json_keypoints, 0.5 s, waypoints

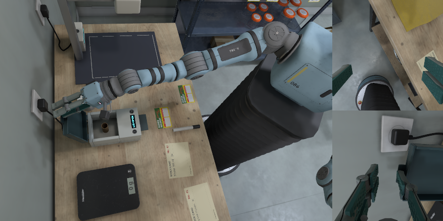R 642 -632 1138, 76 -53 -37, -30 21 -93, 35. L 565 206 1070, 30 -15 -94, 27 -93 24, 120. Camera 755 -302 1800, -43 -10 -90, -54 82 17
{"right": {"points": [550.3, -568.1, 1182.4, 650.0, -637.8, 1163.6, 633.3, -626.2, 1112.5]}, "left": {"points": [528.3, 224.6, 1183.2, 583.7, 140.9, 1087.1, 546.0, 271.6, 1053.7]}}

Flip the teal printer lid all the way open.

{"right": {"points": [527.4, -550.3, 1189.6, 633.2, -610.4, 1164.6, 603.5, -604.6, 1107.8]}, "left": {"points": [528.7, 224.0, 1183.1, 584.0, 140.4, 1086.9, 546.4, 271.1, 1053.6]}}
